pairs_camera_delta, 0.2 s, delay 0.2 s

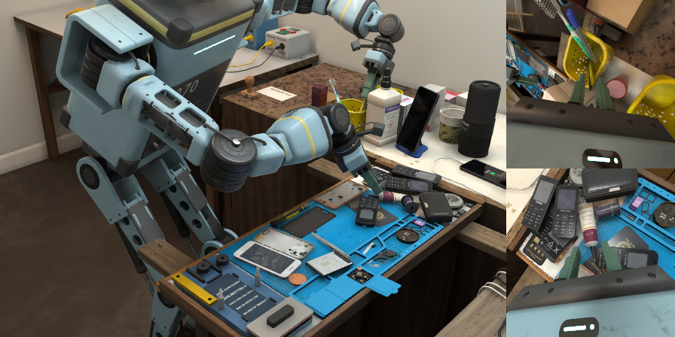R 295 37 1461, 57 71 40, 3 47 -88, 39. L 337 -217 1780, -34 94 2, 50 16 85, 19. Base. Camera 1535, 0 -88 -47

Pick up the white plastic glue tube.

R: position x=+17 y=+26 z=+12 rotation rx=+0.2 ry=-0.5 rz=-0.7 | L: position x=+17 y=-51 z=-2 rotation rx=-1.6 ry=+2.8 rz=+0.0 grip=+4 | base forward=+0 left=+0 turn_left=+0.0
